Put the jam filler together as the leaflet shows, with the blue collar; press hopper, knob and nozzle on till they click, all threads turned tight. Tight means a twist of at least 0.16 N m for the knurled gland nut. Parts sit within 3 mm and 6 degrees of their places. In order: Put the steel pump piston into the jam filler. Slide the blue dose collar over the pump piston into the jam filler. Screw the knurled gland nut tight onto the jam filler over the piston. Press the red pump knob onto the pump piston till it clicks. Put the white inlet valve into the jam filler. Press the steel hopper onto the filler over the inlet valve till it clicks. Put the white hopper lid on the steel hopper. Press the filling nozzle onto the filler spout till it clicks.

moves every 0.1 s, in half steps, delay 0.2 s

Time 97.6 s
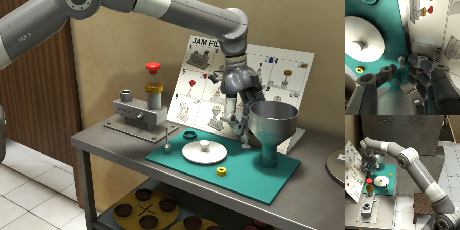C524 R553622496518598488576493564024t500475676i530522678m500522678r470523678e447529483

R503514497t500506500i500494500m500495500r500495500
R501504499t500506500i500494500m500495500r500495500
Rt500506500i500494500m500495500r500495500
Rt500501500i500494500m500499500r500494500
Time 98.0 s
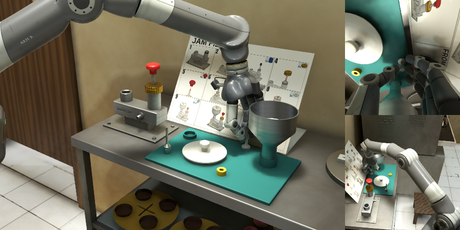C524 R553626495518598488576494564011t500482676i530515678m500516678r470516678e448531483

Ri500494500r500494500
Rm500500499r500494499
Rt500504498i500499499m500497499r500499499
Rt500507498i500499499m500496499r500499499
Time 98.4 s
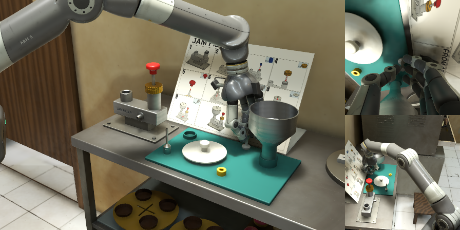C524 R553626495518598488576493564011t500483677i530508679m500516678r470509678e448531483

Rt500510496i500498498m500494498r500499499
Ri500497499m500493498r500498499
Rm500492497
hold
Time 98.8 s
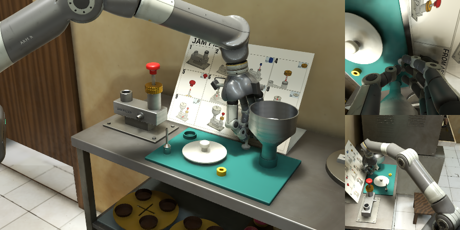C524 R553626495518598488576493564008t500486675i530506677m500517679r470508677e448531483

Rm500491497
R499498501
R497484503
R495466506
R484446512
